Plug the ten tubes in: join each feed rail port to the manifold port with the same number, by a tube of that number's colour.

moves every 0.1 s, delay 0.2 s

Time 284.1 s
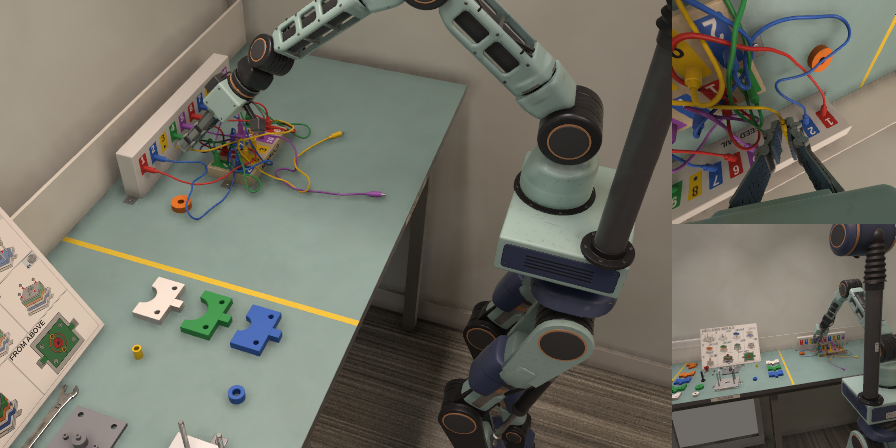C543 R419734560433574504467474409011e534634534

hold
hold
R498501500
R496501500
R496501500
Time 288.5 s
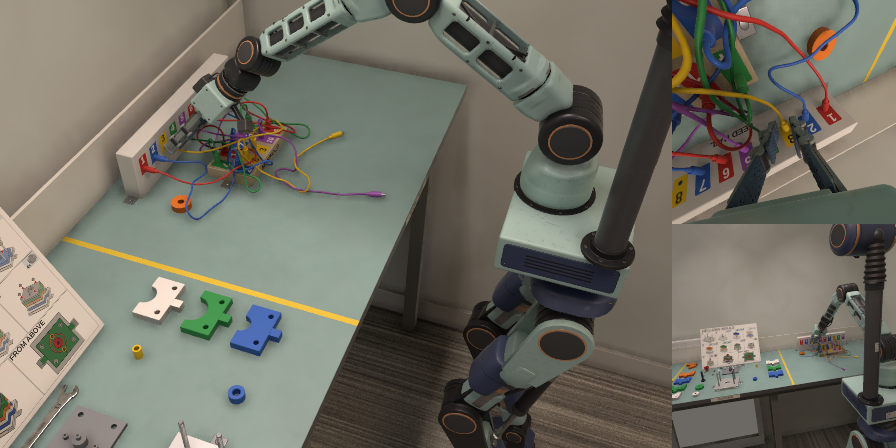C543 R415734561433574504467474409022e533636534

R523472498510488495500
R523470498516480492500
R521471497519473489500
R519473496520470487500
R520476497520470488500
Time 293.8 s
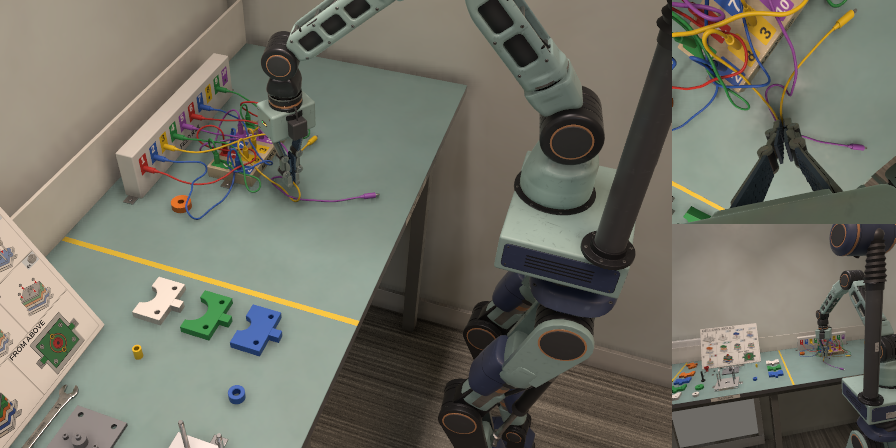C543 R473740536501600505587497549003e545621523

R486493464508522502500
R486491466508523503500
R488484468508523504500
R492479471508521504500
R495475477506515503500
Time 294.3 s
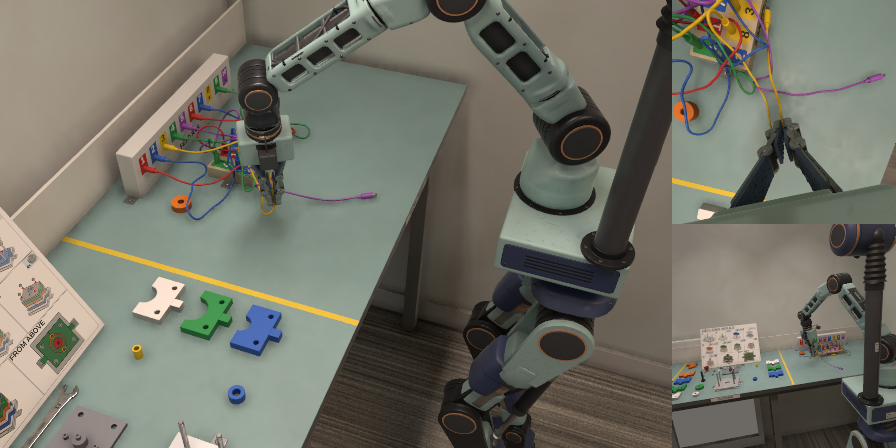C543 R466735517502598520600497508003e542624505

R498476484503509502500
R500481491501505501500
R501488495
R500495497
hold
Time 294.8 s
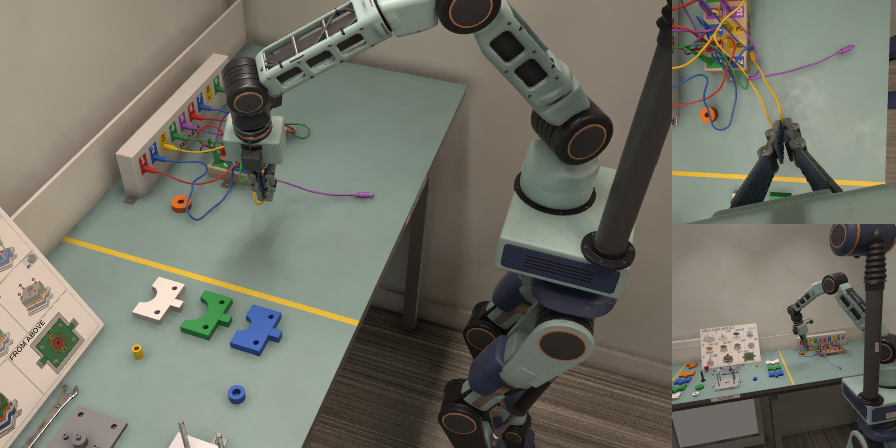C543 R465724510502597526600500491003e545623499

hold
hold
R501496500503500500500
R501492500506501499500
R501485500512503498500
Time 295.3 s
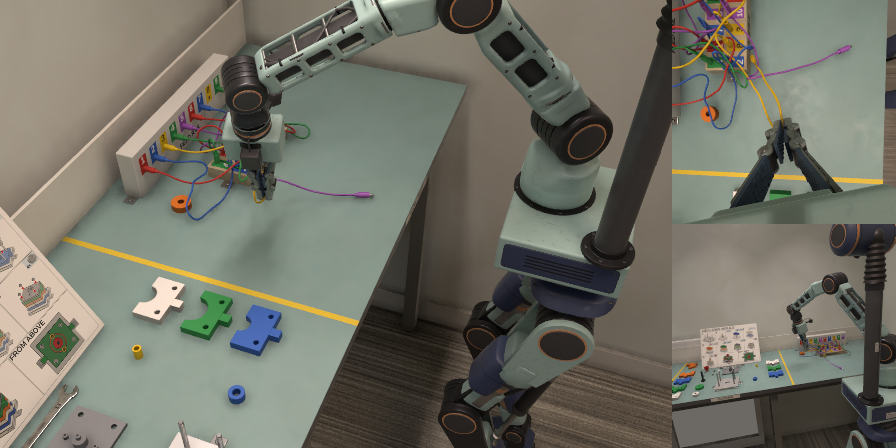C543 R465723509502596527600500491003e545623499

R501480500516505498500
R502474502520510497500
R503472504521516495500
R503479505515524495500
R505488506507531497500
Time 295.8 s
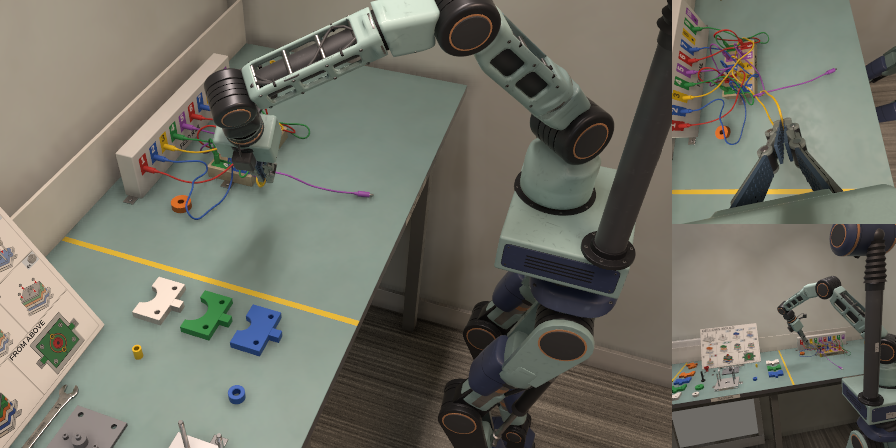C543 R466712511513584553597500475003e540630488

R505497507502535499500
R503503503499535501500
R502508499497535502500
R501510497497534503500
R501510497498530504500
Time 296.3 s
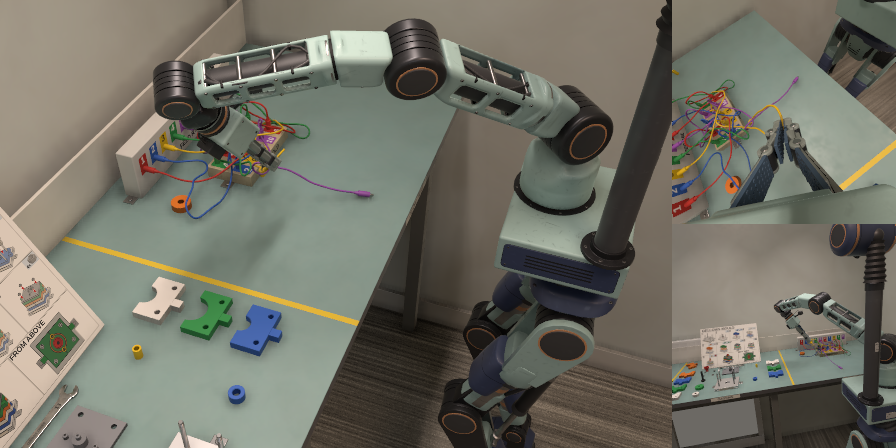C543 R468710512545581537564500423003e524649494

R500509497498525504500
R500506497498518503500
R500504498499511502500
R500502498500505501500
hold
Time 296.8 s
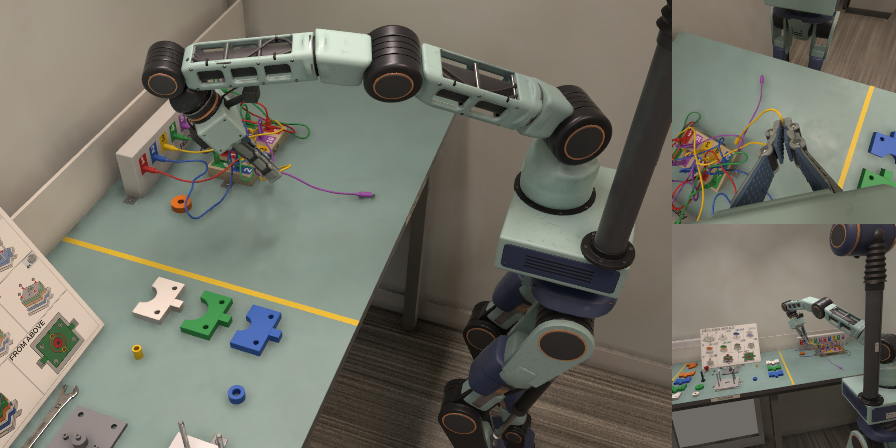C543 R468714511551585514527500404003e520653501

hold
hold
hold
hold
R504500502
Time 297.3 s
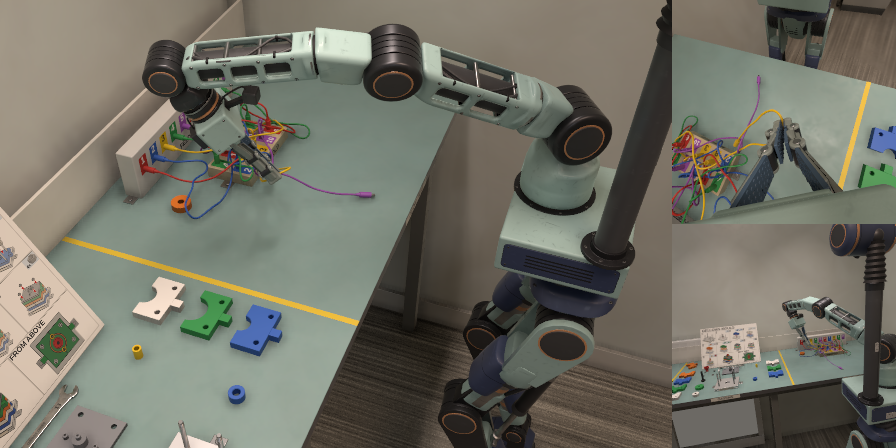C543 R468714510551585514526500403003e520653501

R509500504500500501500
R517499506499500502500
R524499509499499503500
R530500513499498503500
R534500517499498503500
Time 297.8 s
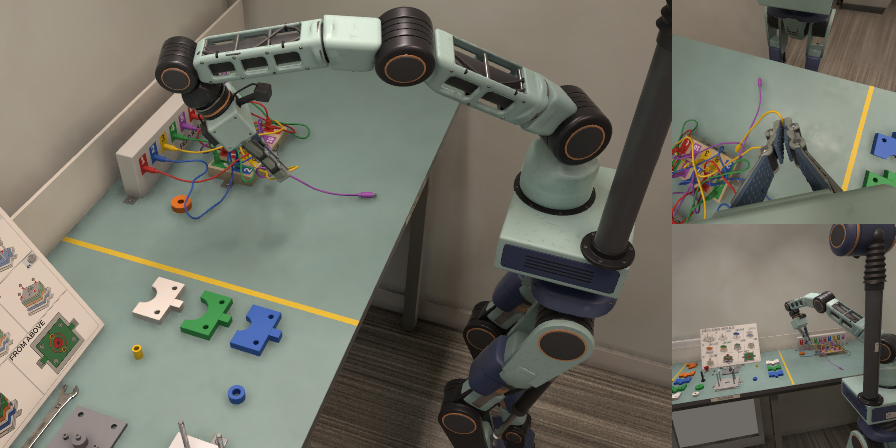C543 R475715513549586513526500403003e528641500

R536501521499498503500
R536501524500497503500
R533502527499496503500
R529502529499496502500
R524502534500495501500
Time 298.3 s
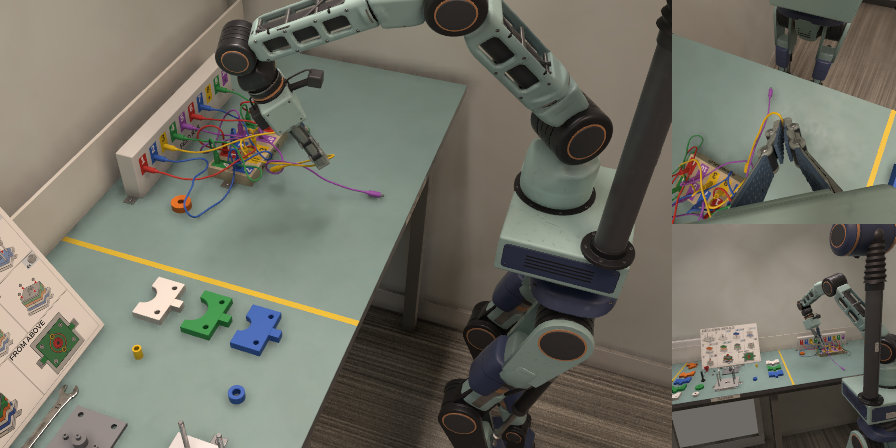C543 R493716525542590514531500405003e545622502

R519502536500494501500e513489515
R514502539500492500500
R509501538500492500500
R505500534500493500500
R502500528500493500500
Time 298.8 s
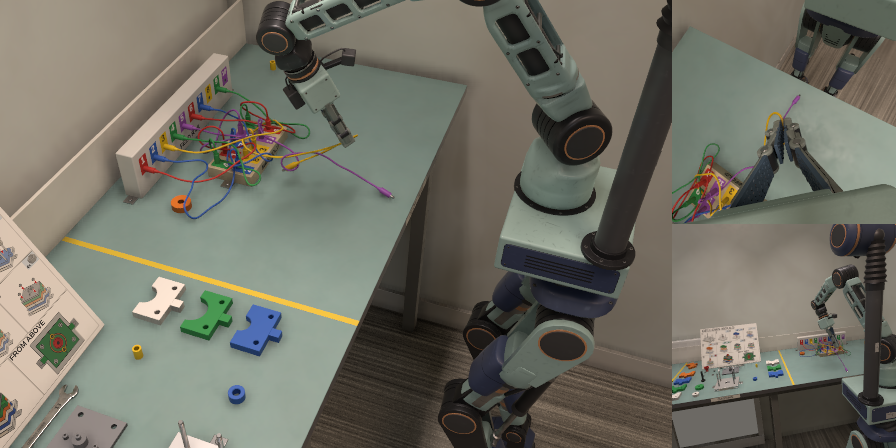C543 R502717545539591518543500410003e552616509

R501500520501495500500
R500500512501497500500
R500500505
hold
R500500500
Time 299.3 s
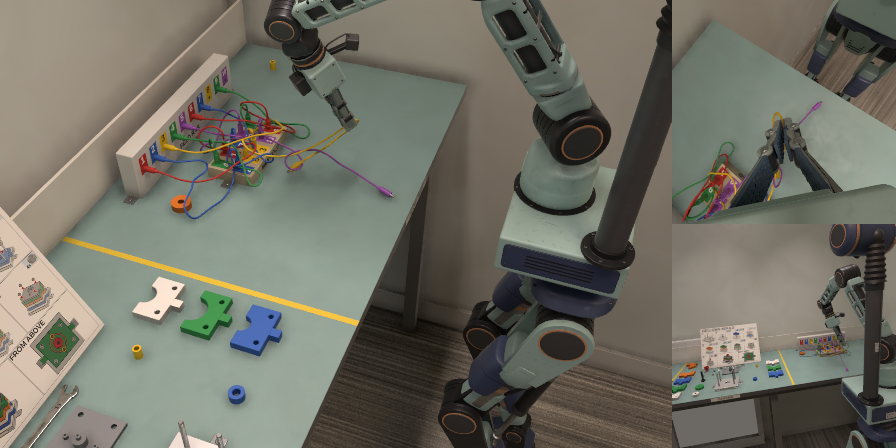C543 R503717555537591521550500413003e552616512

hold
R500501500
R500505500
R500511501499499500500
R499517502495492502500
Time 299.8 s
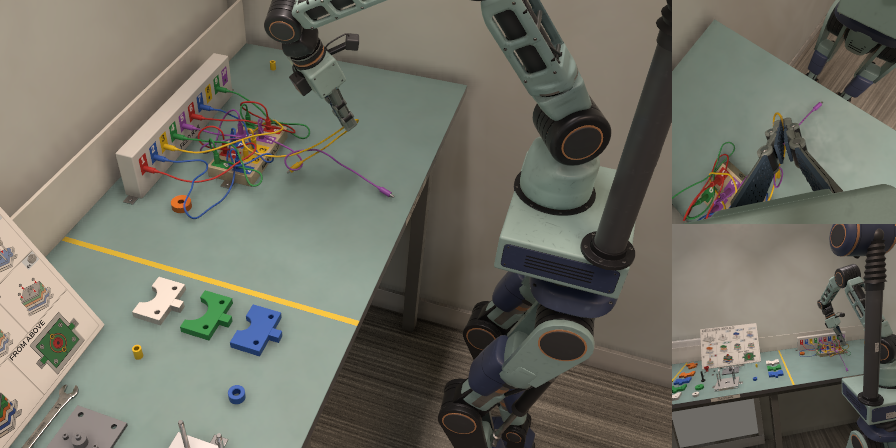C543 R503717555537591521550500413003e551616512

R500522502491483503500
R501523502487475505500
R501524502484468506500
R501525503484465507500
R501525503485464509500
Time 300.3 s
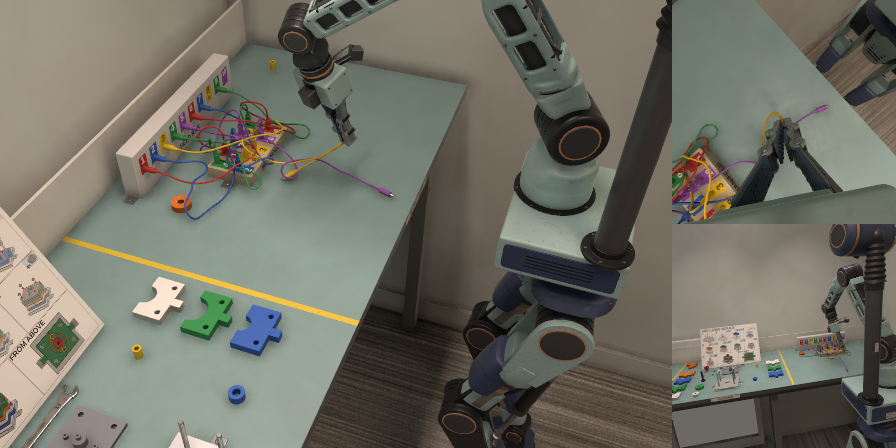C543 R503729556525596515578489438003e554615517

R501524502487464510500
R502524503489465510500
R501523502493472508500
R501520501495479506500
R501516500497488504500
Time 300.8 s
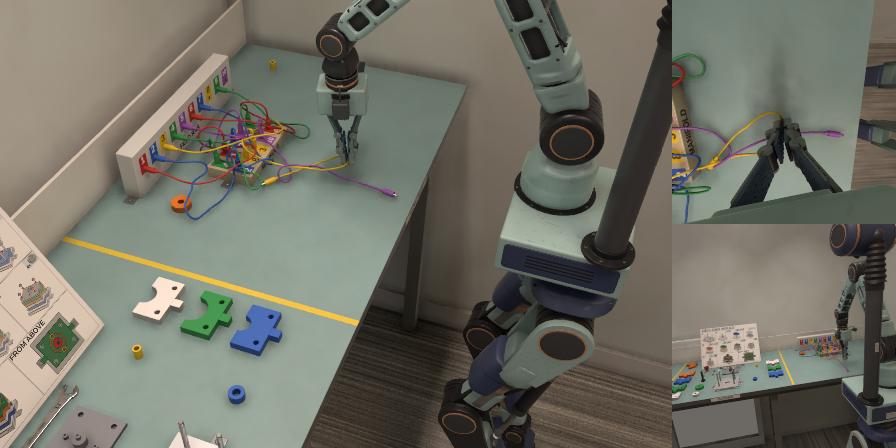C543 R504742558505600503600495494003e558613526

R500511501499496501513
R500506500
hold
hold
hold
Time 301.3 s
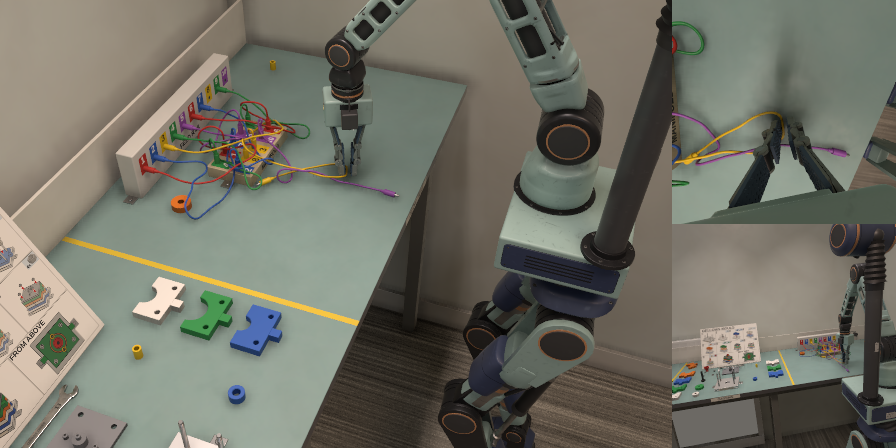C543 R503748558500600500600500509016e557614530

hold
R500495500
R500490500500499500500
R498485501500492501500
R496483501500483500500
R494484501500473500500
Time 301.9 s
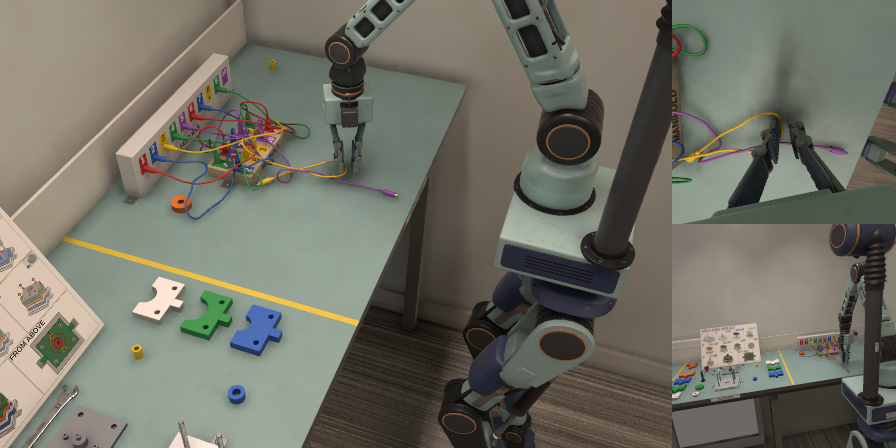C543 R503745558500600500599500511016e560613530

R492486501500466500500
R490488501500462500500
R487489502500461499500
R486492502500462499500
R485495502500462500500
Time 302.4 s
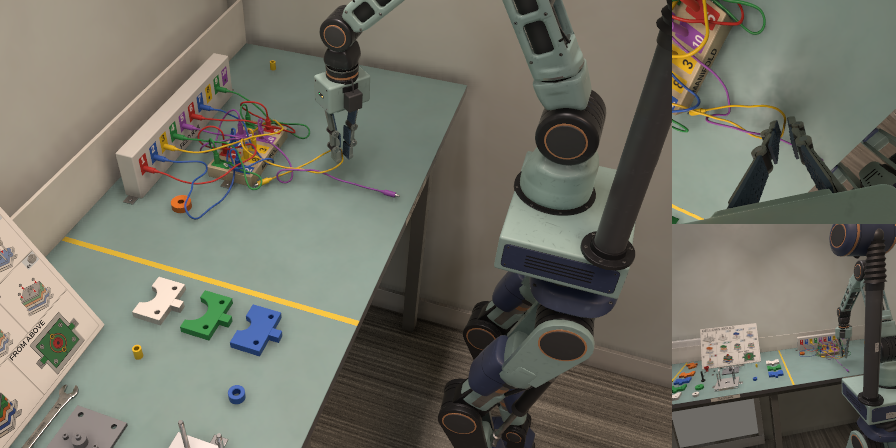C543 R499737558500600500576500565016e562612532

R484498502499461500500
R483499503499461500500
R483501503500462500500
R483502502500463500500
R485505502500468500500
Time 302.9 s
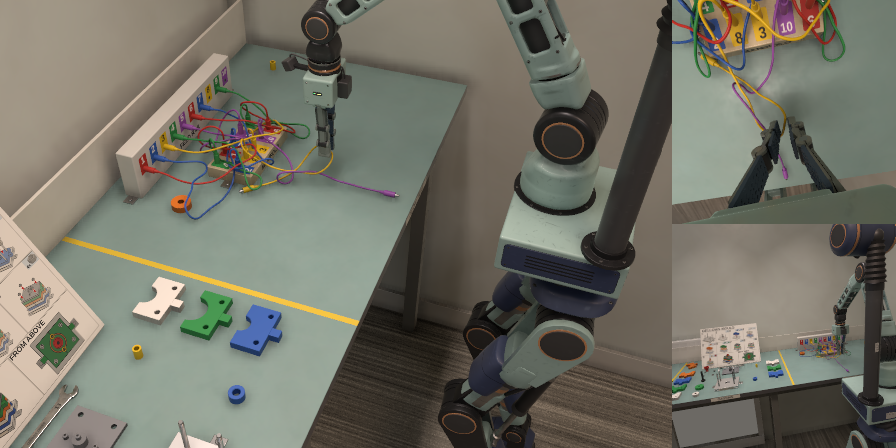C543 R490735560500600500514500599016e558615538

R486508502500476501500
R490509502500486501500
R495509500
R498505500
R500502500
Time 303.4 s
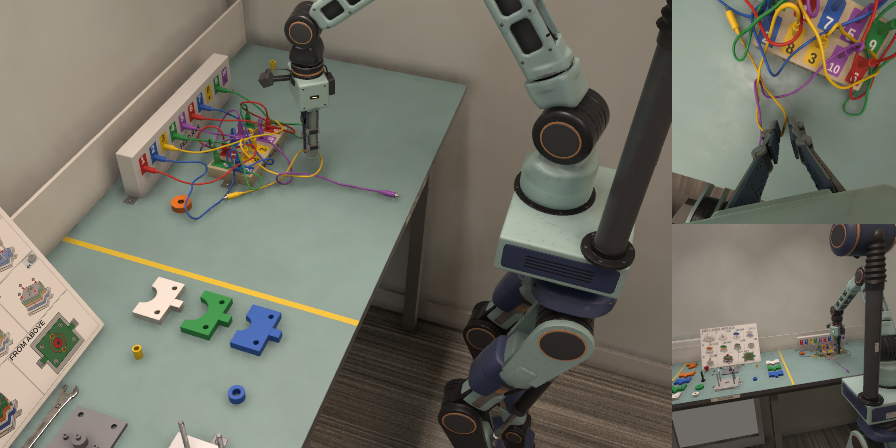C543 R483738561500600500469500595016e554620542

R500500500500500500500
R501500500
R500500500500500500518
hold
R500500500
hold
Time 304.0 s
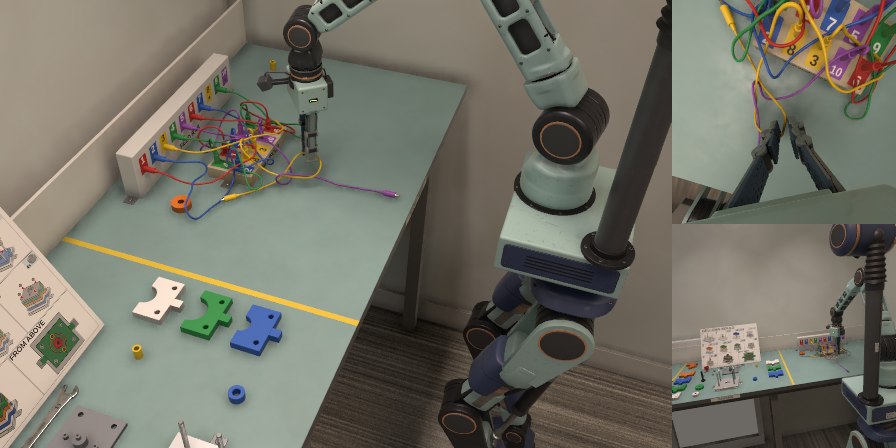C543 R483739560500600500469500595016e554620542

hold
R499499499500499500500
R497497498500495500500
R494496498500486500500
R494495499500477500500
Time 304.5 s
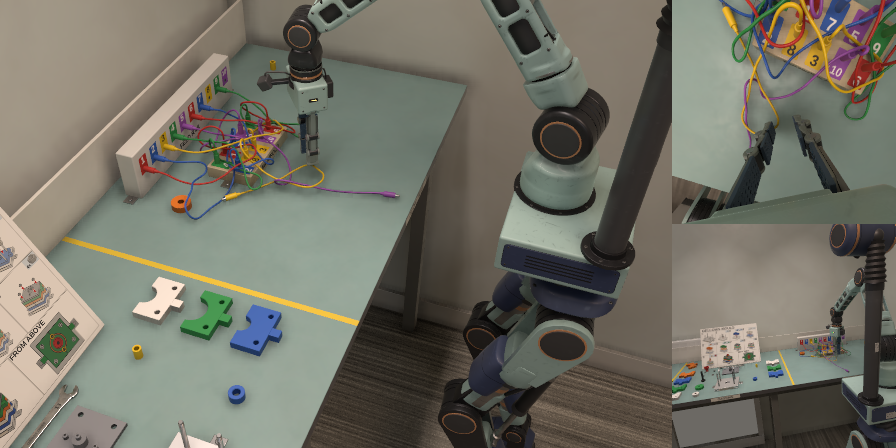C543 R483739560500600500468500595034e554620542

R493494501500473500500
R494493502500474500500
R495495502500482500500
R497496502500491500500
R499498501
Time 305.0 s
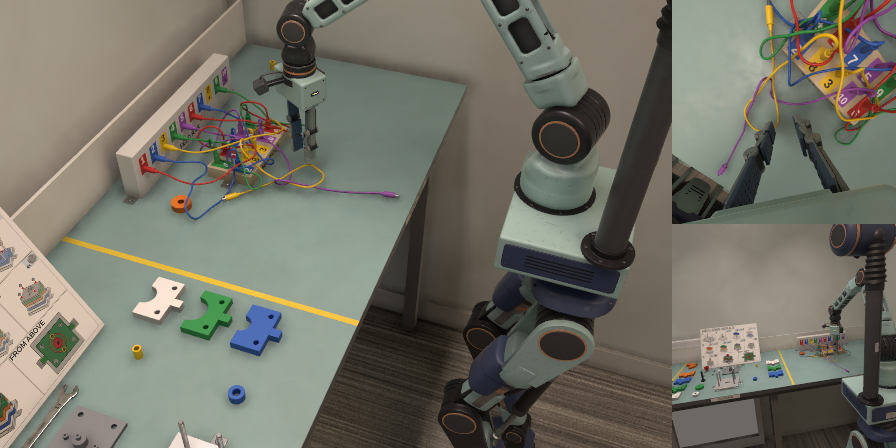C543 R480736560500600500432500573034e554621545

hold
R500500500500500500500
hold
R500500500500500500478
R499501498
R498503496500501500500
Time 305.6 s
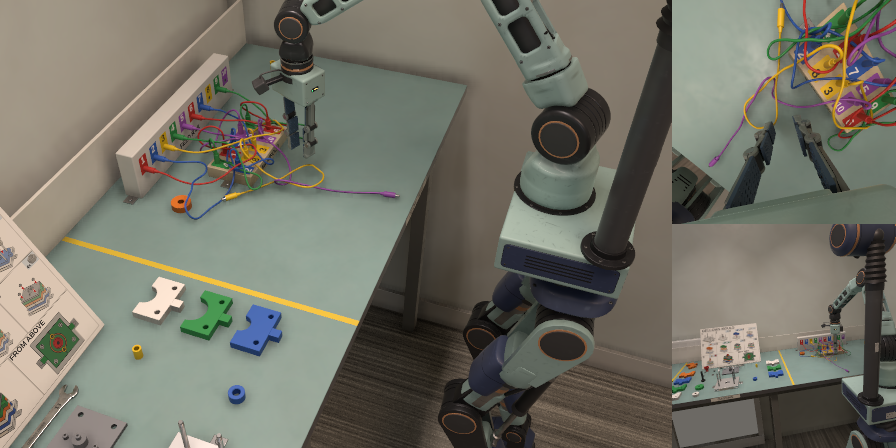C543 R479735561500600500428500570034e554621545

R498505494500504500500
R497508492500508500500
R497512492500512500500
R498515493500515500500
R499515495500514500500
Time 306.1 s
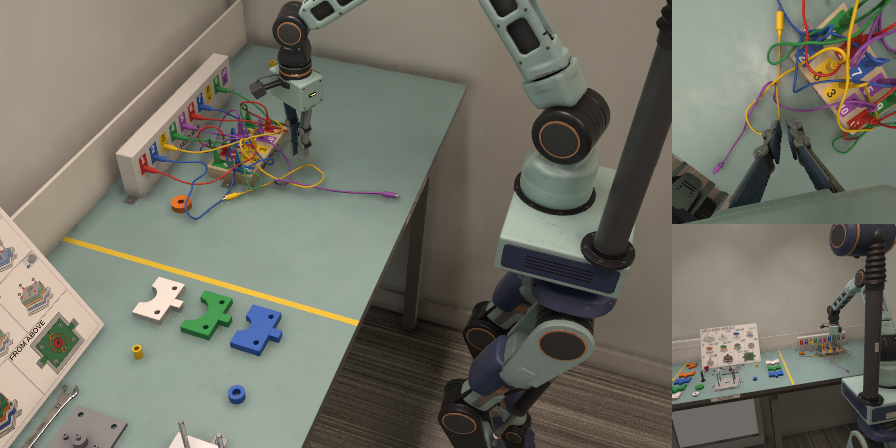C543 R478738558500600500434500576012e551622544

R499513497500511500500
R499509499500506500500
R500506500
hold
hold
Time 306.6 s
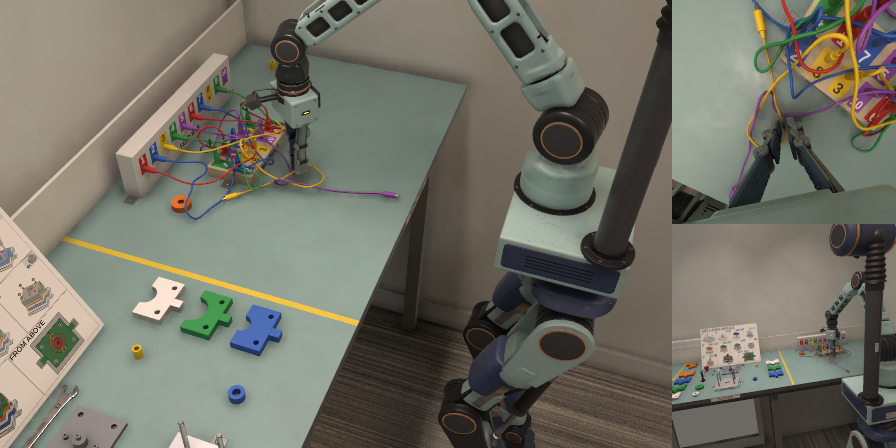C543 R477745556500600500450500587012e548624543

R500500500500500501488
hold
R500500500500500500500
hold
hold
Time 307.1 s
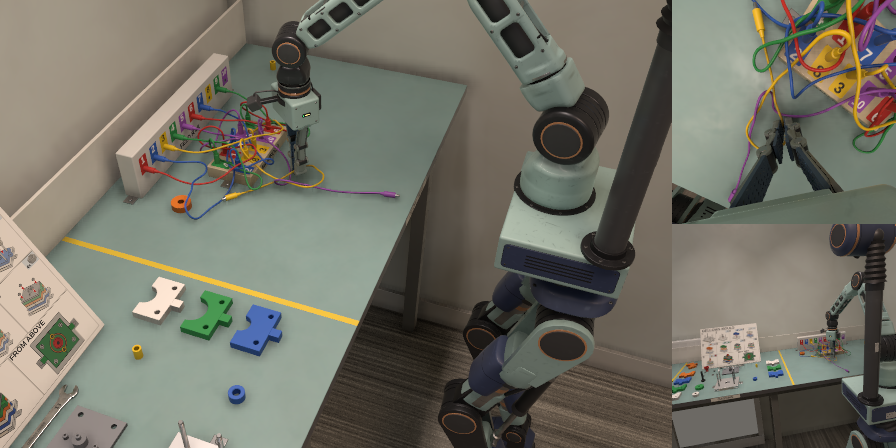C543 R477745556500600500450500587003e548624543

hold
hold
hold
R504499502
R508499505500501500500
R515498509500504500500
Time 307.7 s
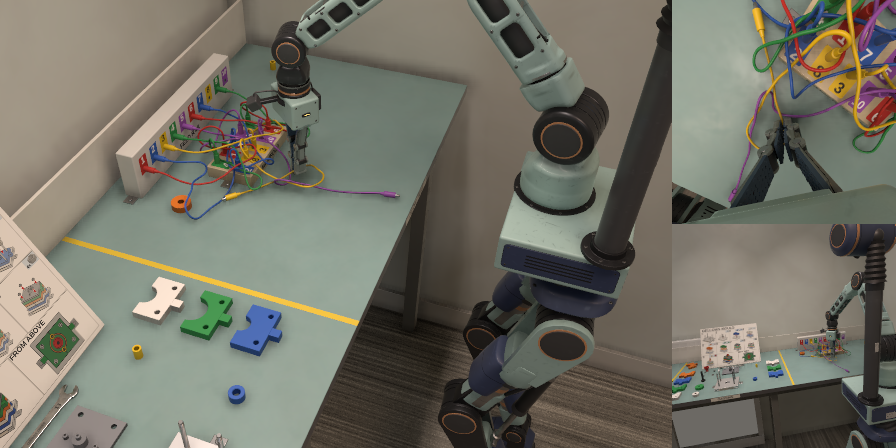C543 R478745556500600500450500587003e548624543

R521497512501510499500
R522496513502522498500
R520496512503534497500
R518497510504541496500
R517497510505542496500
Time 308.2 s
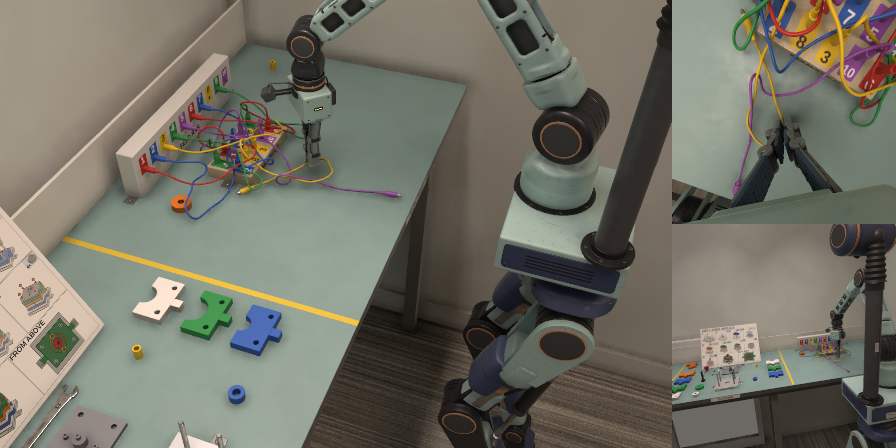C543 R487744562502600502473499596003e553620541

R517497510505543497500
R516496510506543498500
R516496510507543498500
R516496509508542499500
R516495510509543499500
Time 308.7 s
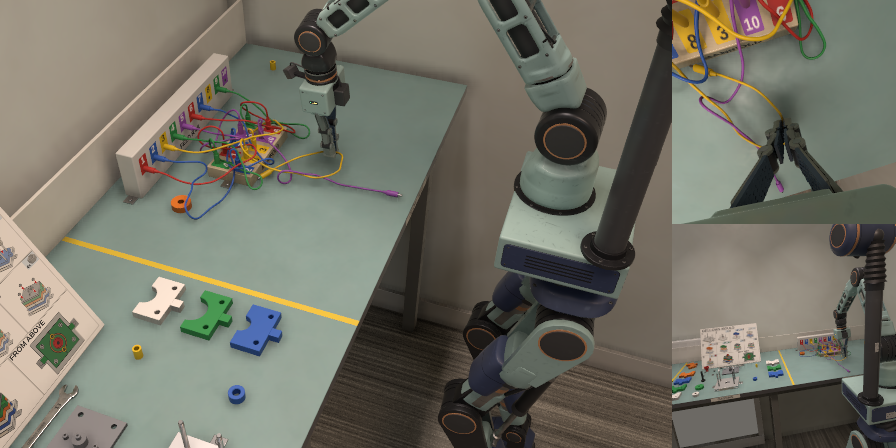C543 R496742567510599506551490585003e552618534

R516494510509542499500
R515494510509542500500
R515493510510542501500e501498492
R515491510512542501500e501498492
R514489509512542501500e500498490
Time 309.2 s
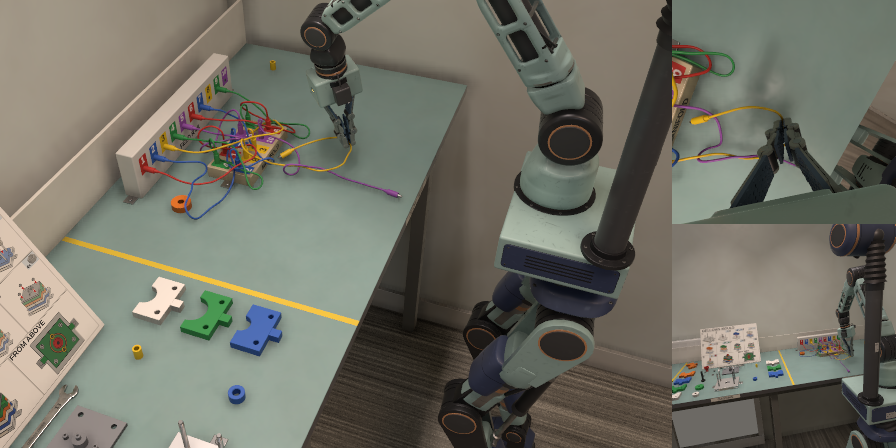C543 R505739573518598511596480520003e552617529

R513488508512541501500
R512487508513541502500
R512486508514541502500
R512484507513539502500
R512482507510528502500
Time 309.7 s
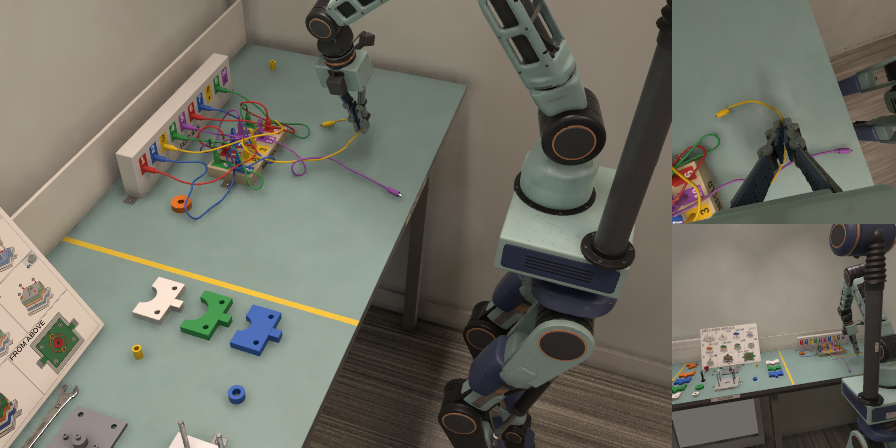C543 R511733577524596515585487449003e552616524

R512481507507518501500
R509485505503508500500
R506490504
R503495502
R501498501500500500500
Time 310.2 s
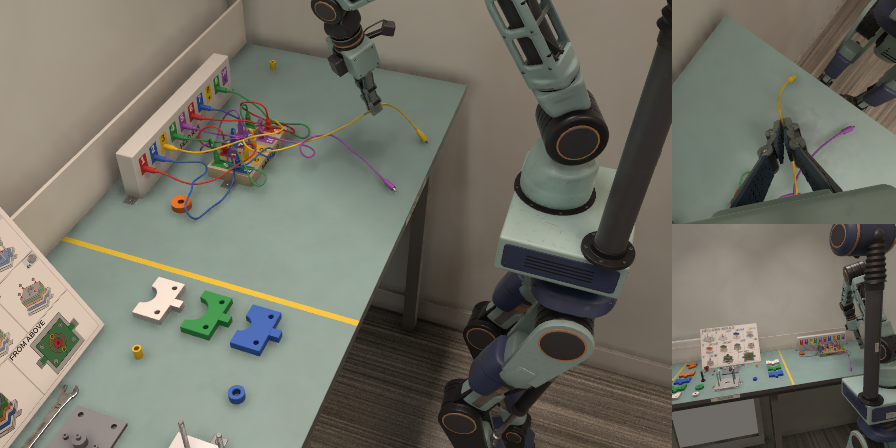C543 R517724581529594518553500415003e556614520

hold
hold
hold
hold
hold
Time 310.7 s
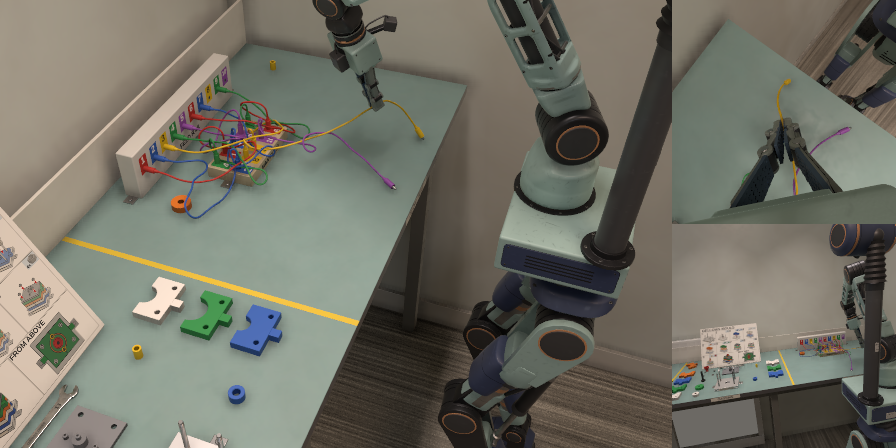C543 R518723581529594518553500415003e556613520

hold
R497503500
R492506500
R486511501499501502500
R482516502498502504500
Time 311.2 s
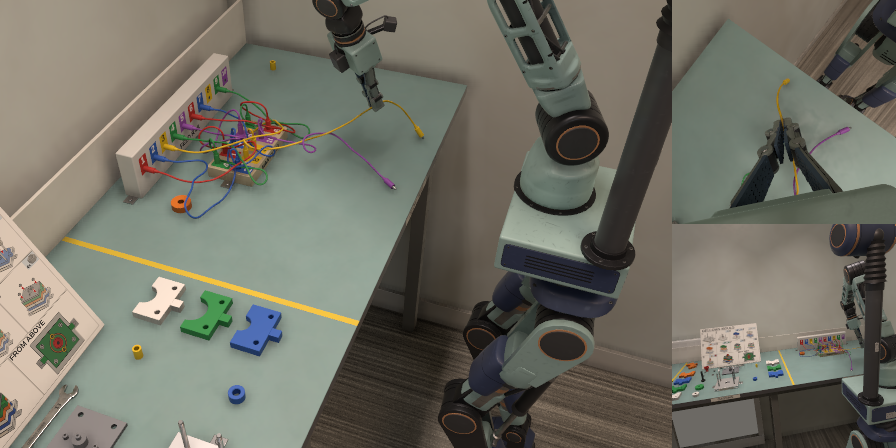C543 R517724581529594518553500415003e555614520

R477522504497502508500
R475527504495503511500
R475529504494504512500
R477529504494504512500
R481527503495503510500
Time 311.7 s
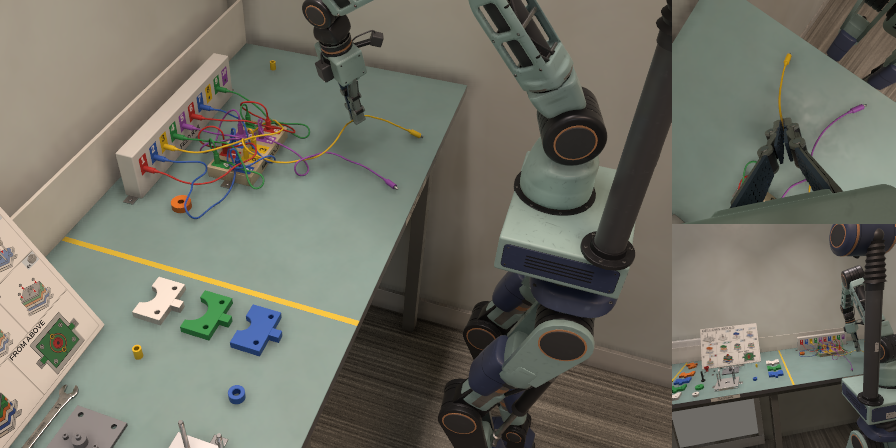C543 R505735583518598510549500413003e547620527

R486523502497502507500
R491516501
R494510501
R497505501500500501500
R500502500
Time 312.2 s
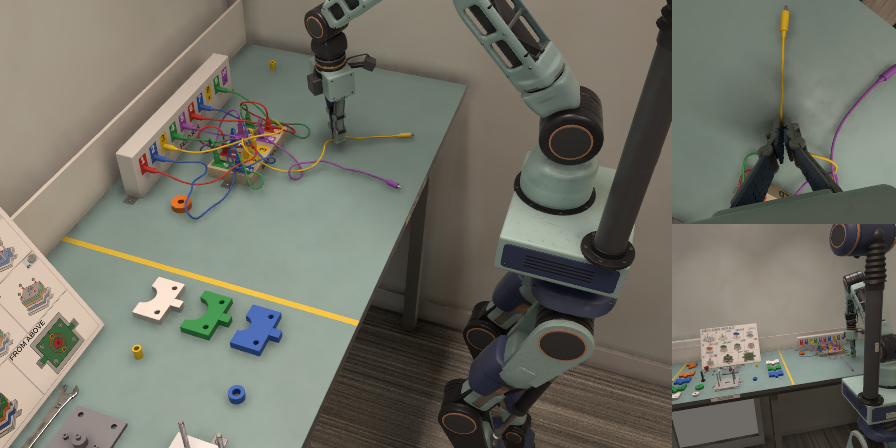C543 R497747584507600504545500411003e543625532

hold
hold
R499500500500500500519
hold
hold
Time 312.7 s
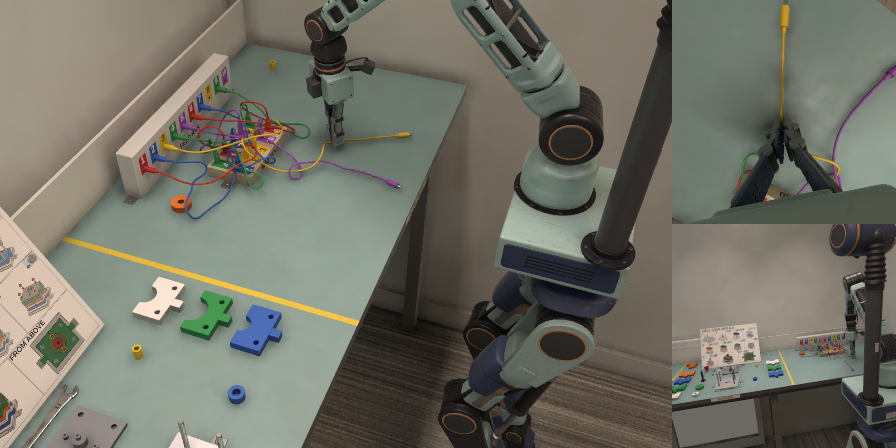C543 R497748584506600503545500411003e543625533

hold
hold
hold
R501499500
R501493500
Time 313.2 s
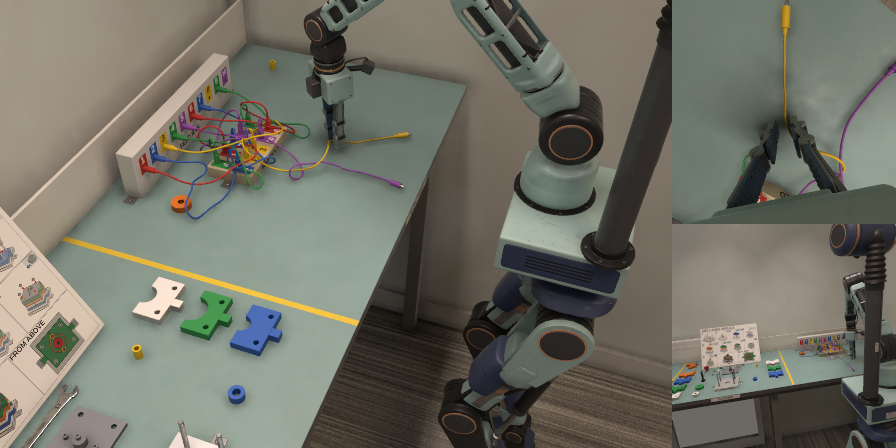C543 R497748584506600503545500411022e543625533

R502486500499498499500
R506481501499491497500
R510480503499481495500
R511483502497471493500
R511488502496464491500
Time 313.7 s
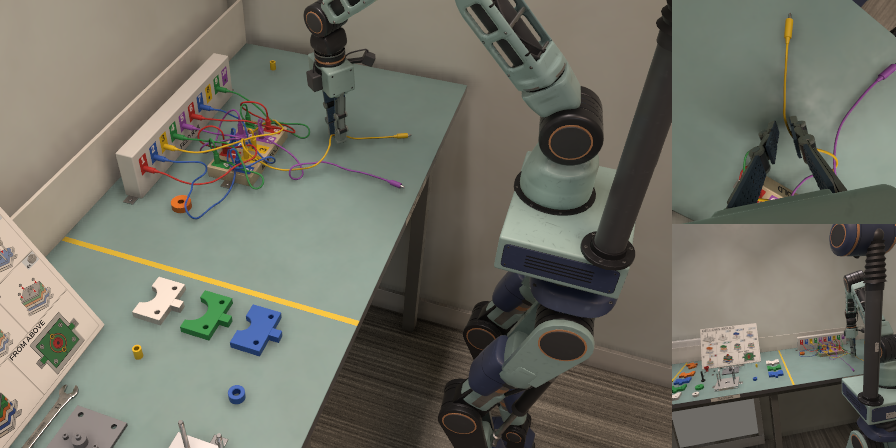C543 R499741584508600503554498416022e546622532

R512492503494462490500
R513493503493461489500
R514495503492461489500
R514496502491462490500
R515497503489462490500
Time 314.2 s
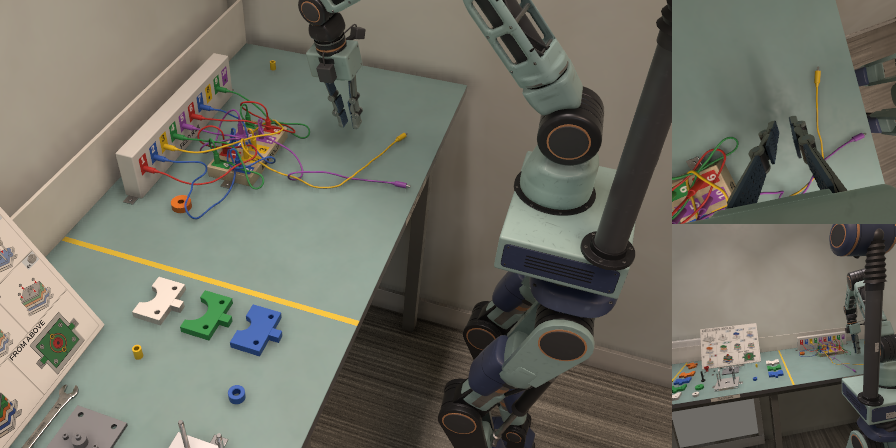C543 R506736586523597505593479470022e548622536

R515497504488463489500
R515498504487463489500
R515499503485463489500
R515500503484464489500
R515500503483464489526
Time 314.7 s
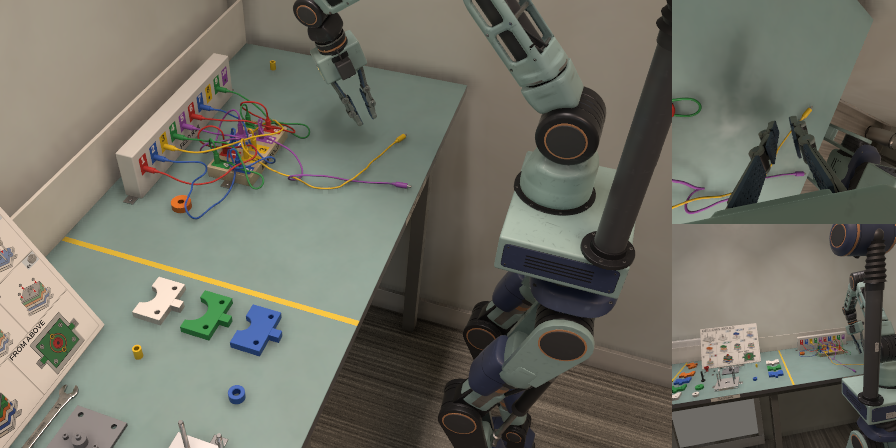C543 R514734588538592506582463544022e548623540

R515500503483465489500
R516501503481465489500
R515503503480466489500
R515504503480468489500
R516506503482473490500
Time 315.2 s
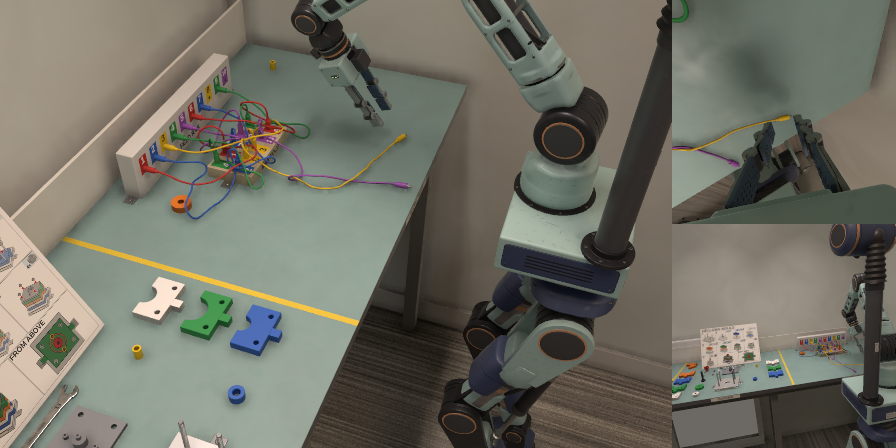C543 R522734590552585507526476593048e547626546

R517510503485479492500
R513512503491488495500
R508513501
R503508500
R501503500500500500500
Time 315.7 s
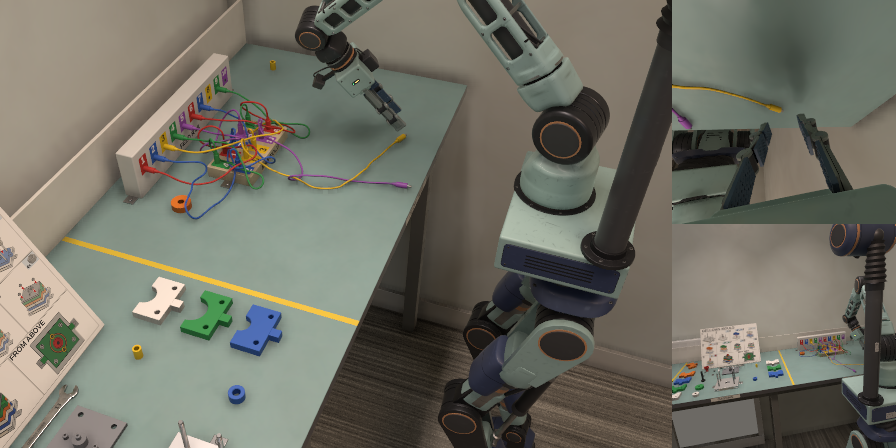C543 R530739591561579508486500599048e546629550

hold
hold
R500493500500499500474
R500486500500497501500
R500481498500489502500
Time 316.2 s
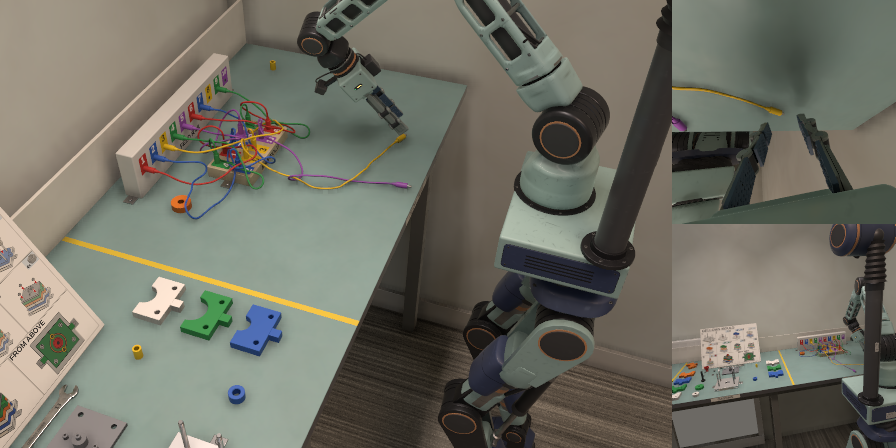C543 R531741591561579508486500599048e546629550

R500481496499479503508
R499488490499471502500
R498498486500466501500
R498510488501468499500
R499517492502474497500
